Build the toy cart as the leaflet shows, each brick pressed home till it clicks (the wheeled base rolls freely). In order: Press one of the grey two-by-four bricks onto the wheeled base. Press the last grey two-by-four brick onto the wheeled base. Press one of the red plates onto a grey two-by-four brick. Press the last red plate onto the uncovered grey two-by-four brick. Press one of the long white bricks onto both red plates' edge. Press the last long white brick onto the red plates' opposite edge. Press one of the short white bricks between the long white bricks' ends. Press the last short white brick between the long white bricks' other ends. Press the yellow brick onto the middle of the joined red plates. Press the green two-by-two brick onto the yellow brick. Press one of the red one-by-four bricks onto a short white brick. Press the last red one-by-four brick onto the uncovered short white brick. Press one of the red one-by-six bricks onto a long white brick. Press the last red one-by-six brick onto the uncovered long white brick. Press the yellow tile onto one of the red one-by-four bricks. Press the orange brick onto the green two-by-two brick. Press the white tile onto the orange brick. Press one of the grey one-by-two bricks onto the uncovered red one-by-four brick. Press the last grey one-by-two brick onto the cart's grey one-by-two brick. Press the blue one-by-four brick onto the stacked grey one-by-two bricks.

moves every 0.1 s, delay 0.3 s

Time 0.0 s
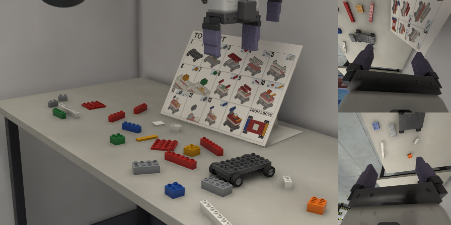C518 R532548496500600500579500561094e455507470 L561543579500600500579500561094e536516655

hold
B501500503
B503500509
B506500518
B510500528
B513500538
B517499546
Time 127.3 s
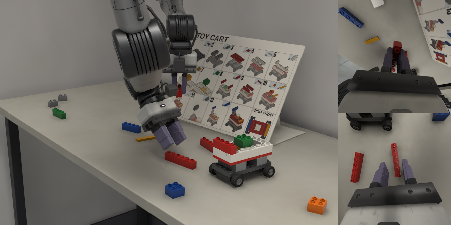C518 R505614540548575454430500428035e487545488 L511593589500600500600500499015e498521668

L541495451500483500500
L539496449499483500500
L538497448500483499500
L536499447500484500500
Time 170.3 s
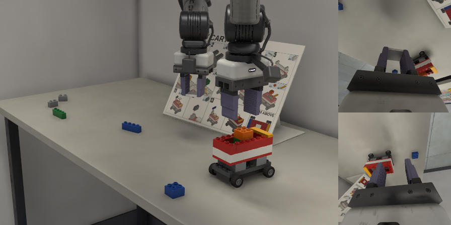C518 R537578485500600500417500445047e519485420 L519589566500600500592500460031e522530646

R496508483e484504492 L530496444500522500500
R498509491e488508496 L530501445500518500500
Re494506499 L525509454500512500500
L519515464499506499500
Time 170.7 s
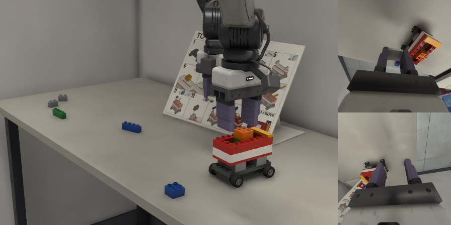C518 R533580469500600500417500445047e507482411 L534584538500600500567500426031e541532616

L510518481
L503516494
L500510501
L500504501
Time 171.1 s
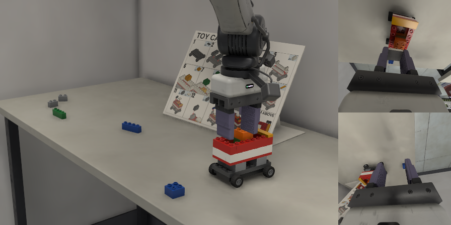C518 R533581467500600500417500445047e506483410 L544589519500600500554500416031e544530599

hold
hold
L500503501
L501506501
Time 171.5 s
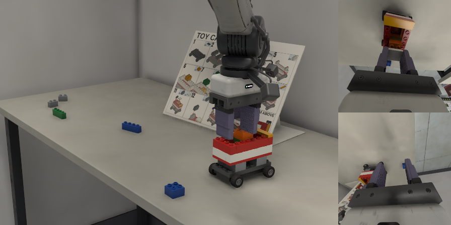C518 R533581468500600500417500445047e506484410 L544592518501600500555500416031e543531599

L500508501
L500507500
L500505500
L500504500
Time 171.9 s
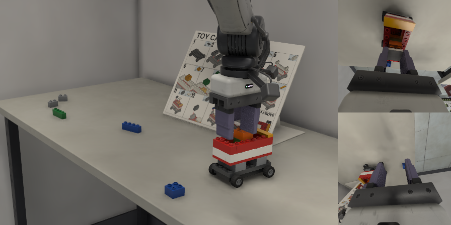C518 R533581468500600500417500445047e506484410 L544594519501600500555500416031e543531599

L500507500
L500509500
L500508500
hold
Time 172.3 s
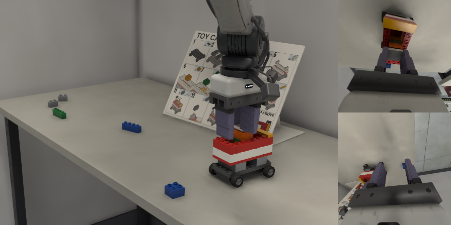C518 R533581468500600500417500445047e506483410 L544596519501600500555500416031e542531598

L500504501
L500501501
hold
L500500500
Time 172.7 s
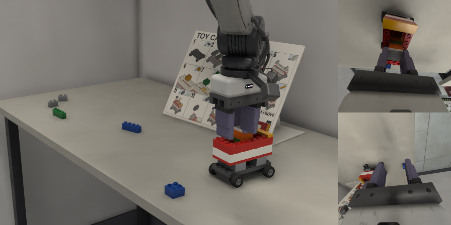C518 R533582468500600500417500445047e506484410 L544597519500600500555500416031e542532598

hold
hold
hold
L500500500501500500517
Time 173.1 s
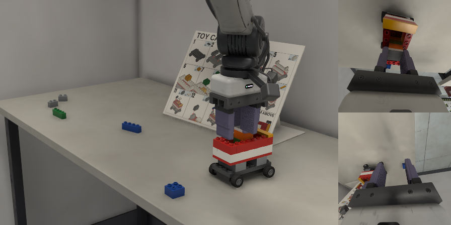C518 R533581468500600500417500445047e506484410 L544597519500600500555500416031e542532598

hold
L500500500500500500500
hold
hold
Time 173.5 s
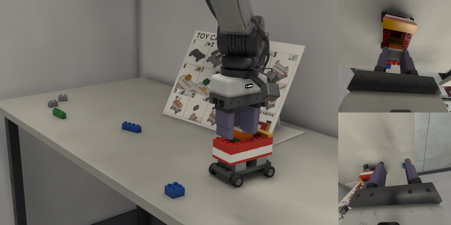C518 R533581468500600500417500445047e506483410 L544597519500600500555500416031e542532598

L500500500
L500498500
L499491502
L494483507
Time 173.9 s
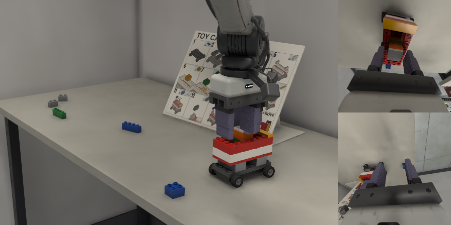C518 R533581468500600500417500445047e506483410 L544597519500600500555500416048e542532598

L481482523
L467485540500501500500
R499501501 L458491550500503500500
L455495552501504500500
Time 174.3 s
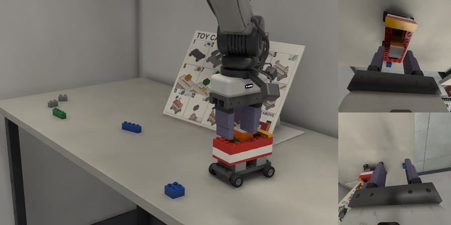C518 R533581467500600500417500445047e506483410 L542592521501600500555500416048e542531604

L454497553501504501500
L455499553500505501500
L455501553500505500500
L455502552500505500500
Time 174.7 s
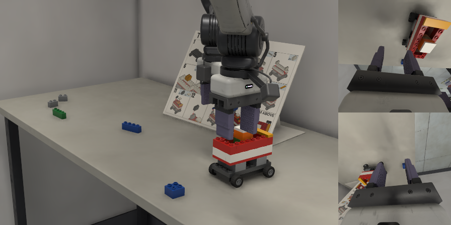C518 R533582467500600500417500445047e506484410 L525588542501600500551500414048e537532625

L455502552500505501500
L455502553501505501500
L456503552501505500500
L455504551500505500500
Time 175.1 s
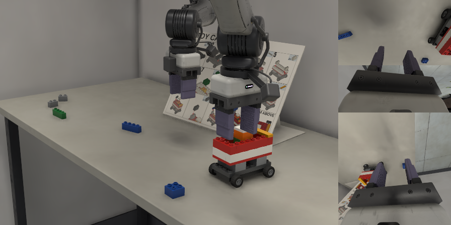C518 R533582467500600500417500445047e506484410 L505588565501600500545499410048e527529645

L456505551500505500500
L456505552500505500500
L456505552500504500500
L456506552500504500500e481479526
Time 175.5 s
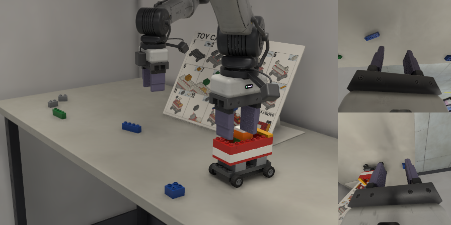C518 R533582467500600500417500445047e506484410 L486589587500600500538500407048e516522662

L456507552500505500500
L456507551500505501500
L456507551500505501500
L456508552501505500500
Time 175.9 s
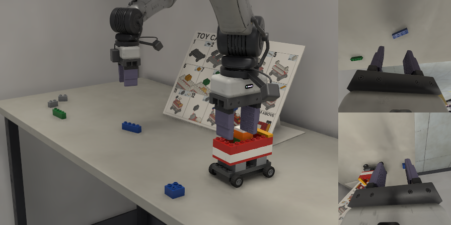C518 R533582468500600500417500445047e506483410 L466592610501600500531500405048e507513674

L456510552501505500500
L456510551500505500500e483497505
L457511551500505500500e482501501
L457512550500504500500e479504499
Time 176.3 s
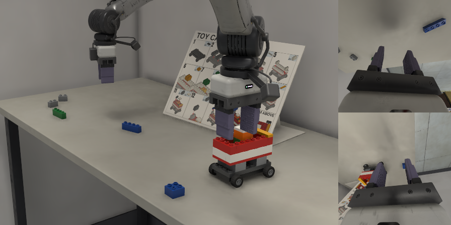C518 R533582468500600500417500445047e506484410 L447595633500600500524500403048e499507680

L456513550500504501500e476507496
L457516550500504500500e468506495
L458519549501503500500e462507492
L460522547
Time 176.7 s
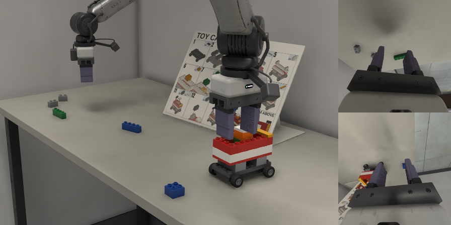C518 R533582467500600500417500445047e506484410 L431599652500600500518500402048e492508680

L468526538500501500500
L477527527
L489523513
L497517504
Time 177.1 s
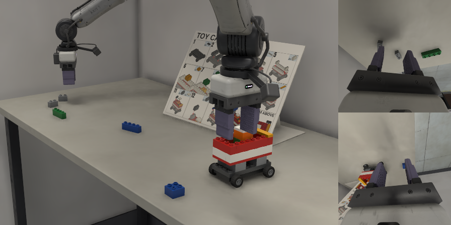C518 R533582468500600500417500445047e506484410 L412607674500600500513500401048e477512676

L501509500
hold
L501501500
hold
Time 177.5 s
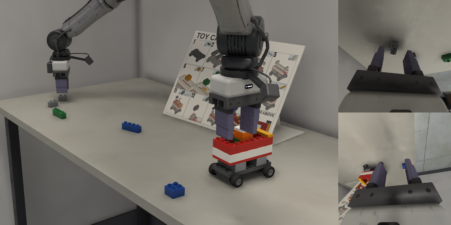C518 R533582467500600500417500445047e506484410 L406617681500600499513499401048e466518668

L500502500501500500488
L499506501
L498511501
L499512500
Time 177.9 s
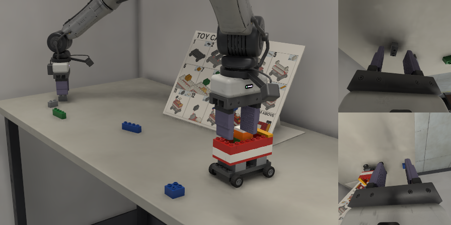C518 R533582468500600500417500445047e506484410 L406618681500600500513500401048e466518668

L500510500
L500508500
L500506500
hold
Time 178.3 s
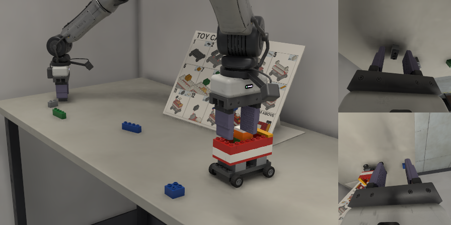C518 R533582467500600500417500445047e506484410 L405622682500600500513500401041e463520664

hold
L500500501500500500464
hold
hold
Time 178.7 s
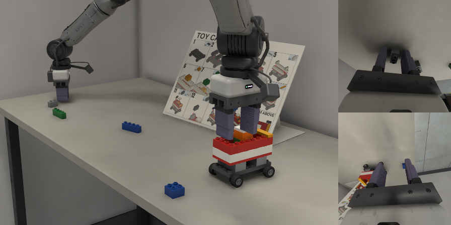C518 R533582467500600500417500445047e506484410 L406624681500600500513500401036e461521662

hold
hold
hold
hold
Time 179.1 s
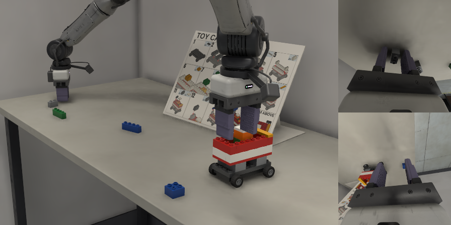C518 R533582467500600500417500445047e506484410 L406624682500600500513500401031e461521662

hold
hold
L500494500
L501486499
L507477492
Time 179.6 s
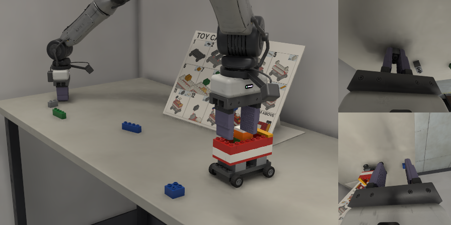C518 R533582467500600500417500445047e506484410 L405624682500600500513500401015e461521662

L516471481500502500500
L523469471499504500500e539483526
L529471461499506500500
L534474453499508500500
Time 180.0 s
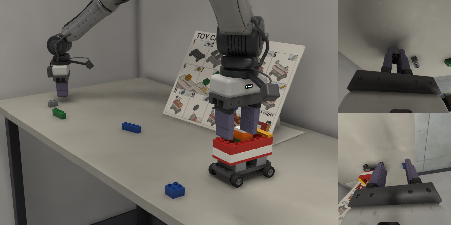C518 R533582468500600500417500445047e506484410 L407617679500600501512501401015e470516671

L537478450499510500500
L538481450499512499500
L538483449500512499500e526498501
L538485448500511500500
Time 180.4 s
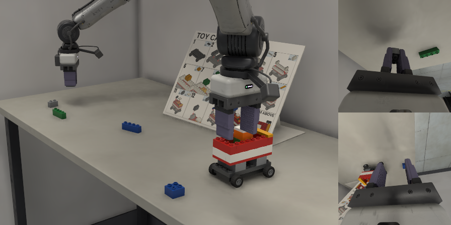C518 R533582467500600500417500445047e506484410 L418606665499600501504501400015e482511678

L539487449500511500500
L539488449499511500500
L538489448499511500500
L538490449500512499500e521516484
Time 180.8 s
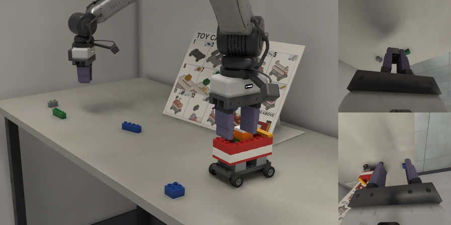C518 R533582467500600500417500445047e506483410 L435598643500600501487501401015e494509679

L538490449500512499500e523519480
L538491448500511500500
L539492448500511500500
L538492448500511500500
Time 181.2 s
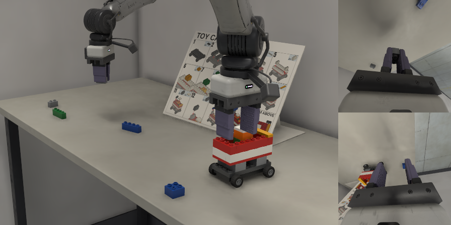C518 R533582468500600500417500445047e506483410 L451593620500600500470500404015e502513675

L538493449500511500500
L539494449500511500500
L539494448499511500500
L539494448499511500500
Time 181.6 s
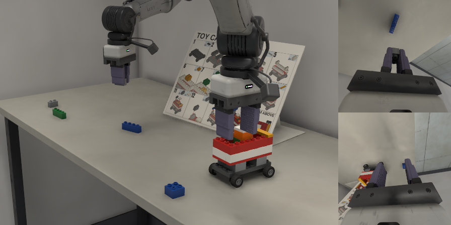C518 R533582468500600500417500445047e506484410 L470588595500600500453500412015e516524659

L538495449500511500500
L539496448500511500500
L539496447500511500500
L539497448500511500500
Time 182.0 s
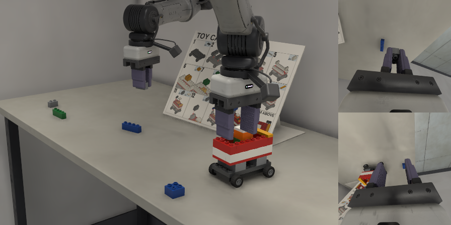C518 R533582467500600500417500445047e506484410 L485586575500600500440500420015e525529646

L538498449500511500500
L538499449500511500500
L539499449499509500500
L539501448499508500500
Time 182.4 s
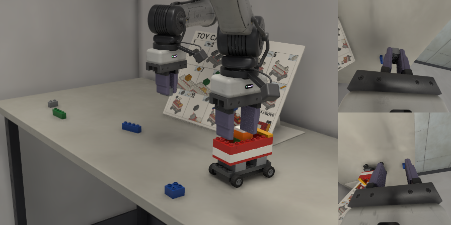C518 R533582467500600500417500445047e506484410 L502585553500600500428500431015e538531625

L538503449500506499500
L536506451500504499500
L531511459
L523514470499500500500
